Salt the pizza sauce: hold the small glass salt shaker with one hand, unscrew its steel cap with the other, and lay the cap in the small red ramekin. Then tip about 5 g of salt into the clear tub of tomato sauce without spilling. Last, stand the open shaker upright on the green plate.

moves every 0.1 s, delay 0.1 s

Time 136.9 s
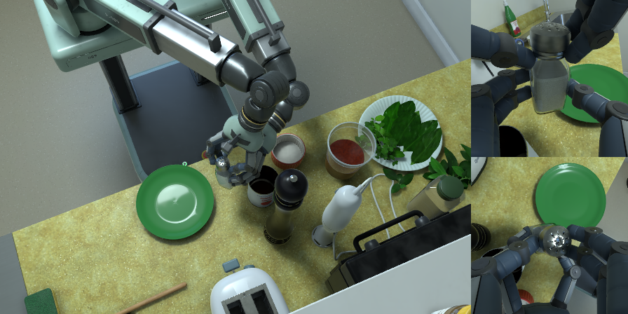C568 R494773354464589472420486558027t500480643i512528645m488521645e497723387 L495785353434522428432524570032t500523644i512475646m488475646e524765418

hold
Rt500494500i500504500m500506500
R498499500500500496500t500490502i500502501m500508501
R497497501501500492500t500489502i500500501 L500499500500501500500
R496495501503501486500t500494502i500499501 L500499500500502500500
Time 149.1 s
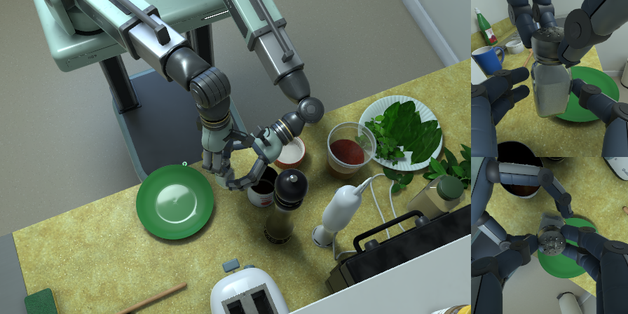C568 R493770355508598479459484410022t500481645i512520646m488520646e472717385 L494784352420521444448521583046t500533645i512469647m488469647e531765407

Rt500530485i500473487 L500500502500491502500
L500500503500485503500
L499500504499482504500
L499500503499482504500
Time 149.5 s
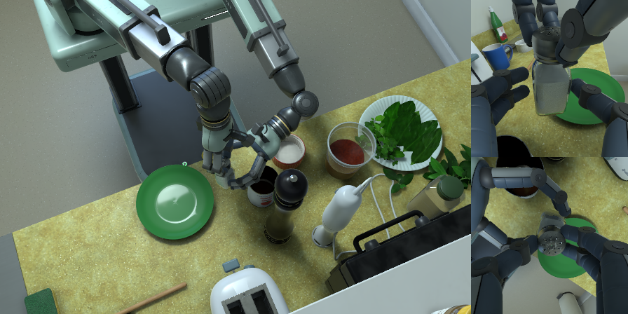C568 R493770355508598479459484410022t500481645i512520646m488520646e472717385 L494784352428518433436520574046t500532645i512469647m488469647e527766415

L500500503499484503500
L500500502500489502500t500496501i500505500m500505500
hold
Lt500495500i500505500m500506500
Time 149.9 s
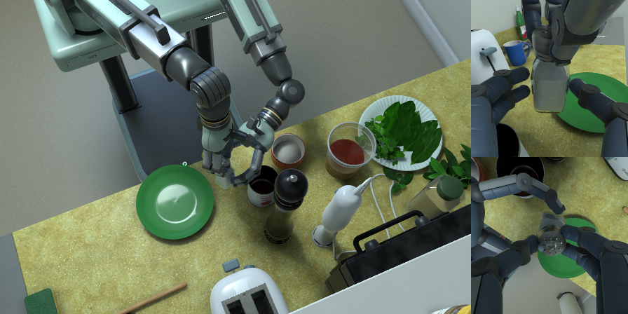C568 R493770355508598479459484410022t500481645i512520646m488520646e472717385 L495784353439516423425518563040t500530646i512472647m488472647e521767421

Lt500494500i500505500m500506500
Lt500494500i500505500m500506500
Lt500499500i500505500m500501500
Lt500493497i500505498m500506498
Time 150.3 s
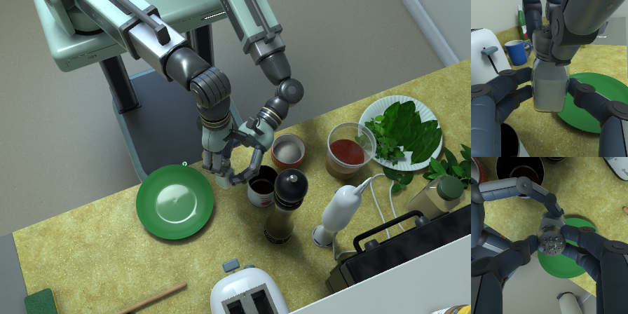C568 R493770355508598479459484410022t500481645i512520646m488520646e472717385 L495784353439516422424518563034t500526646i512475647m488476647e521767421

Lt500479492i500515495m500516495
Lt500468485i500523491m500524490
Lt500466483i500525490m500526489
Lt500467484i500526490m500527489
hold
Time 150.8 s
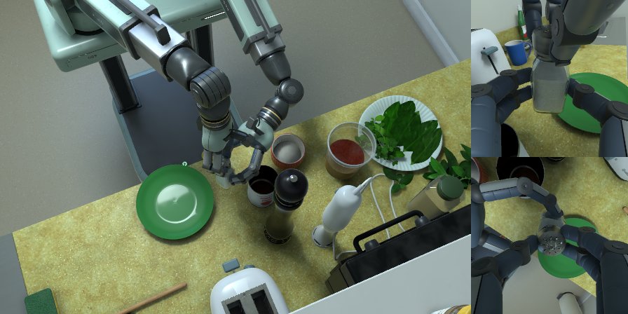C568 R493770355508598479459484410022t500481645i512520646m488520646e472717385 L494784353439516422425518563030t500524645i512477646m488477646e521767421

hold
R499499500499487502500
R499499500498472505500 L501499500500502499500
R499499500496456509500 L501499500500504499500
R499498500495446511500 L501499500501506499500
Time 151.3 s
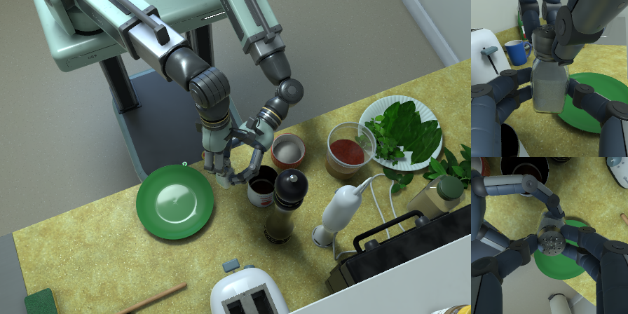C568 R492770355508598480480482404022t500481645i512520646m488520646e471717385 L495784353438516423425518564030t500524645i512477646m488477646e522767421

R498498500495440512500 L501499499501508499500
R498498499495438512500 L501499499501510498500
R498499499495438512500 L501499499501512497500
R499499499495438512500 L501499499501514497500
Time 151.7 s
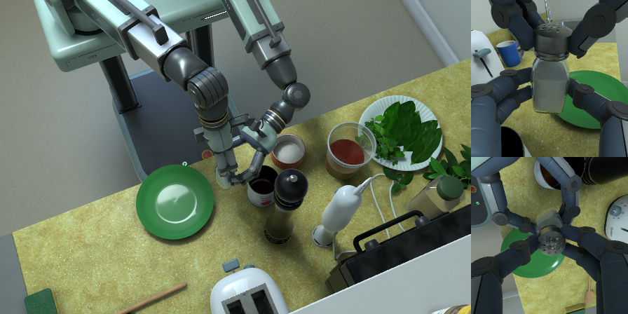C568 R492770355509598480544478413022t500481645i512520646m488520646e471717385 L495784353432518429432519570030t500524645i512477646m488477646e525767417

R499498499495438512500 L502499499501515497500
R500498499495437512500 L502499498501516497500
R500498499495437512500 L502499498502517497500
R500498499495437512500 L501498498502517497500
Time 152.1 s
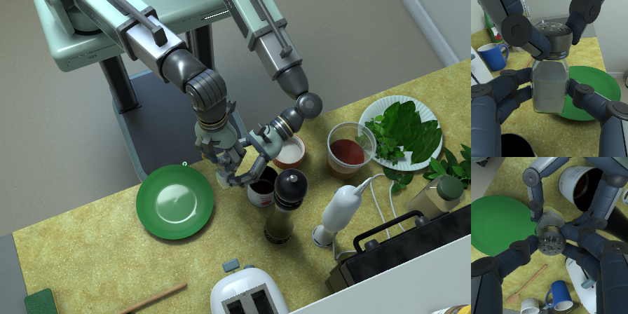C568 R492770354509598481597487482022t500481645i512520646m488520646e470716384 L495784353420522445449521583030t500524645i512477646m488477646e533765406

R500498499495438512500 L501498498502517497500
R500498499494438512500 L500499498501517497500
R500498500494438512500 L500499498501516497500
R501498500495438512500 L501498498501515497500
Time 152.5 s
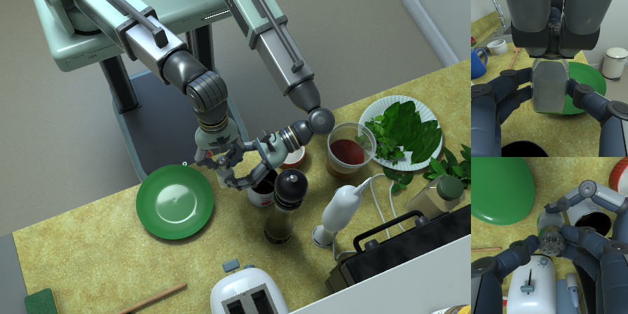C568 R492770354509598482588501548022t500481645i512520646m488520646e471716383 L495784352412526461466520592030t500524645i512477646m488477646e537763397

R501497500495438513500 L501498498501514498500
R501497500495438513500 L500499498501512498500
R501497500495437512500 L500499499501510498500
R500497501495439512500 L500499499501508498500
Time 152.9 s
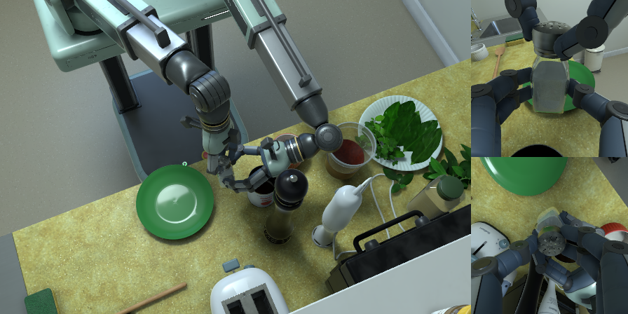C568 R492769354507598482517516597022t500481645i512520646m488520646e472716383 L495784352407530479485520597030t500524645i512477646m488477646e541762386

R500497501496448510500 L500499499501506499500
R500498501497460508500 L500499500500504500500
R500498501498476505500 L500499500
hold
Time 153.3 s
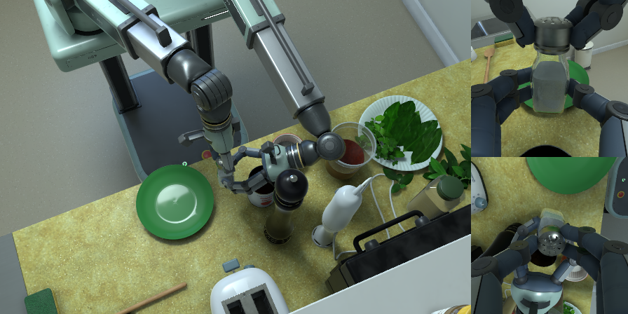C568 R493769354506598482456519588022t500481645i512520646m488520646e473715383 L495784352406531486492520598030t500524645i512477646m488477646e541761382

hold
hold
R500496500
R499492501
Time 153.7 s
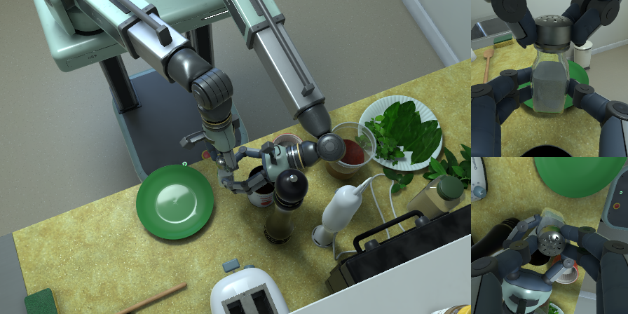C568 R493769354506598481451519585022t500481645i512520646m488520646e473715384 L495784352406531486492520598030t500524645i512477646m488477646e541761382

R499485503
R499478505 L500498501
R504473509501499500500 L503497503
R509472513 L509495507
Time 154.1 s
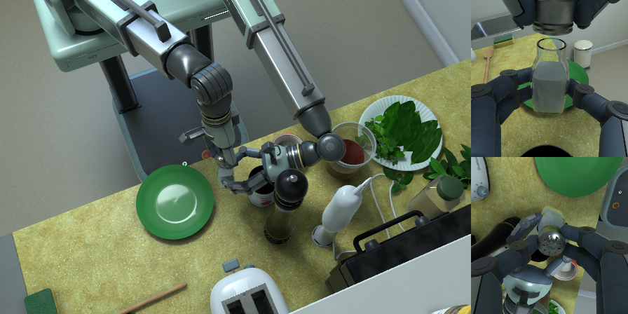C568 R493763355506598481451519585022t500481645i512520646m488520646e473709385 L495784352406531486492520598030t500524645i512477646m488477646e542761382

R516479517503498501500 L520492514500499500500
R522487520504497502500 L531488519501497500500
R526496521505496502500 L542485522502494500500
R528502521505496502500 L549483523502492501500
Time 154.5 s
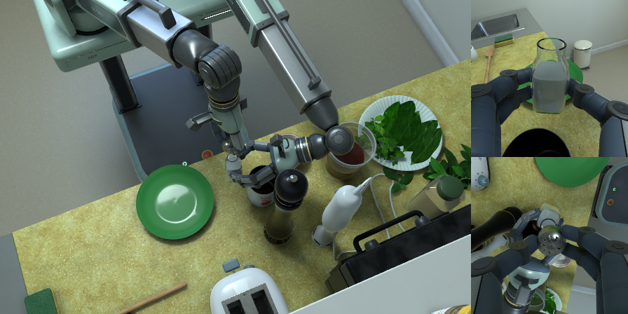C568 R499756362505599485449515584022t500481645i512520646m488520646e480704388 L504781357406531484490519598030t500524645i512477646m488477646e550758389

R528507520505497501500 L554483522503490502500
R528511519504497501500 L556484520503488502500
R528514518504497501500 L556485518503487502500
R527516516504497501500 L556486518503486502500
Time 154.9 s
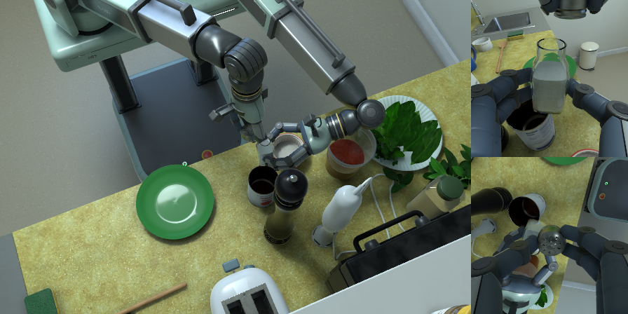C568 R509759369504600491445510583022t500481645i512520646m488520646e490707390 L524776365409530473476515596030t500524645i512477646m488477646e565754402

R526519514504497501500 L557489518504486502500
R525521512503498501500 L558492518504485502500
R524523510503498501500 L558495517504485503500
R523524509 L557497516503485503500
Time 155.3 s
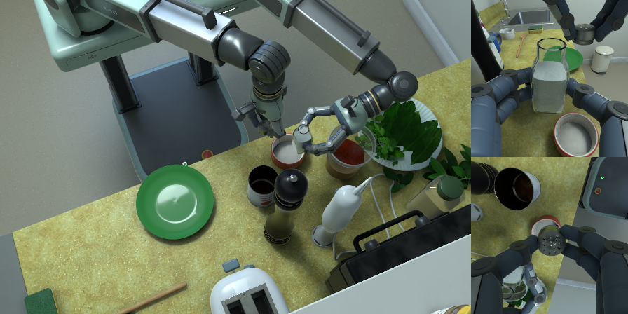C568 R519767374502600495442505581022t500481645i512520646m488520646e499713391 L545772371414529458459510591030t500524645i512477646m488477646e580752414

R521526507502498500500 L557499515503486502500
R520527506502498500500 L555501514504486502500
R518529506 L548501512503487502500
R517530505501499500500 L539501510503489501500
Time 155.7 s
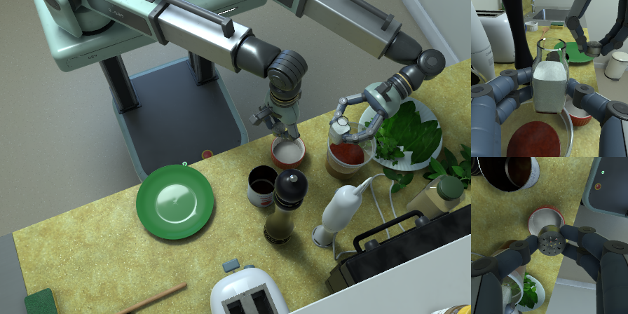C568 R527777377501600498440502580022t500481645i512520646m488520646e507721392 L566772376422529444443505582030t500524645i512477646m488477646e594753425

R514531505501499500500 L527500507502493501500
R512532504 L517500505501495500500
R509532503501500500500 L508500502
R506531502501500500500 L502499501500499500500
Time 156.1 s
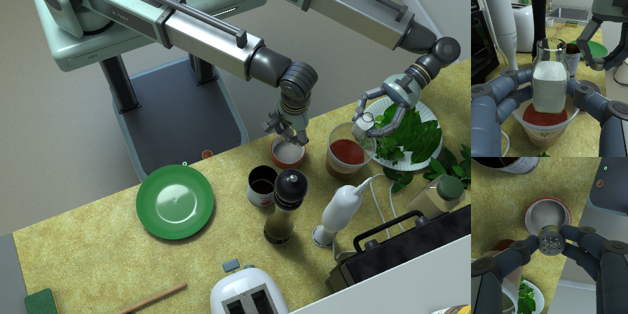C568 R532787379501600499439501579022t500481645i512520646m488520646e510728392 L576773378427529438436502577030t500524645i512477646m488477646e599753428

R502528501
R500523500
R499516500
R499510499
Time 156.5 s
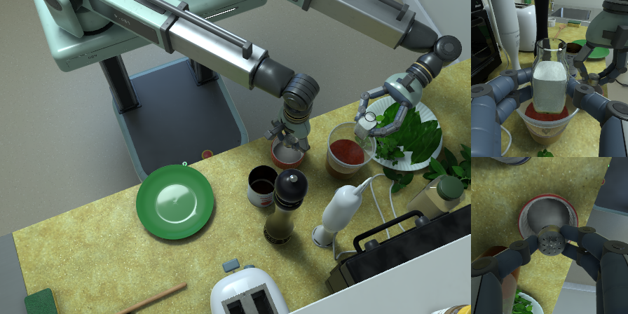C568 R534799379501600500439500579022t500481645i512520646m488520646e512739392 L577773379428529437435502576030t500524645i512477646m488477646e599753429

hold
hold
R499499500
hold
hold
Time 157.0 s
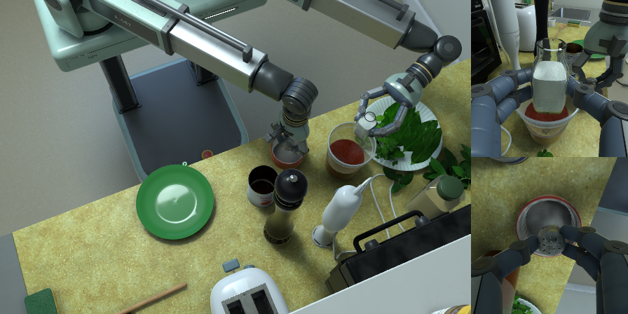C568 R534801379501600500439500579022t500481645i512520646m488520646e512740392 L577773379428529437435502576030t500524645i512477646m488477646e599753429

R499502499
R499506499
R499510498500500501500
R499513499
R499513499
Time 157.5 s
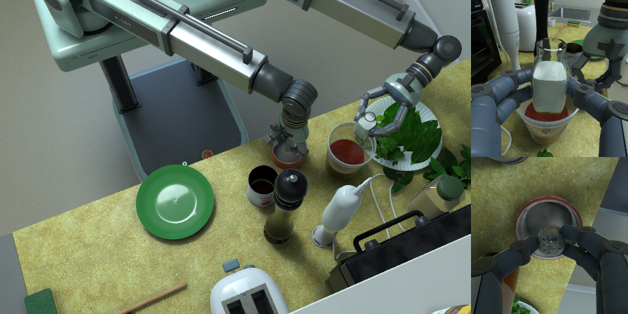C568 R534803379500600500439500579022t500481645i512520646m488520646e512743392 L577773379428529437435502576030t500524645i512477646m488477646e599753429

R499511500
R499507499
R499504500t500523490i500479491m500480492
R499502500t500508498i500493498m500493498
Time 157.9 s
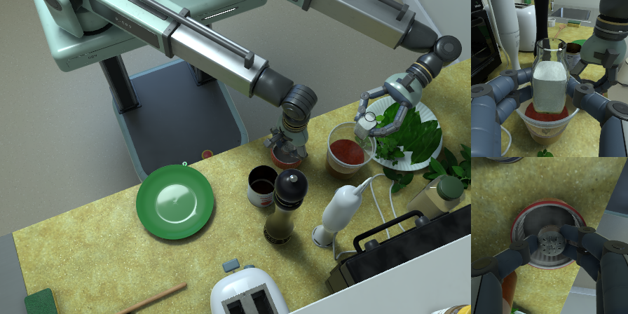C568 R534807379500600500439500579022t500481645i512520646m488520646e513745392 L577773379428529437435502576030t500524645i512477646m488477646e599753429

Rt500499500i500501500m500501500
Rt500497500i500503500m500503500 Lt500468485i500526489
Rt500497499i500504500m500504500
hold
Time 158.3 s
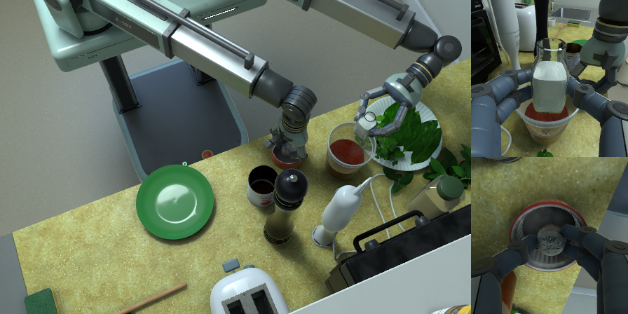C568 R534808379500600500439500579026t500478646i512522646m488522646e512746392 L577773379428529437435502576030t500524645i512477646m488477646e599753429

Ri500501500
Rt500498500i500501500
hold
hold
R499494500 L502498500503500496500
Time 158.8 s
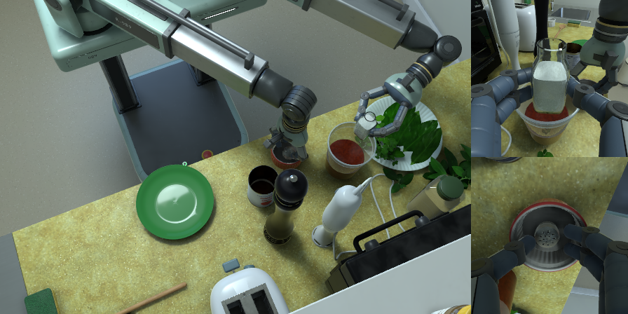C568 R534808379500600500439500579032t500475645i512524646m488524646e512746392 L577773379428529437435502576030t500524645i512477646m488477646e599753429

R499486500 L505498501507500492500
R497473499 L507496503512500486500
R493462498 L506494505517500482500
R482454495499503500500m500501500 L506492506520499477500
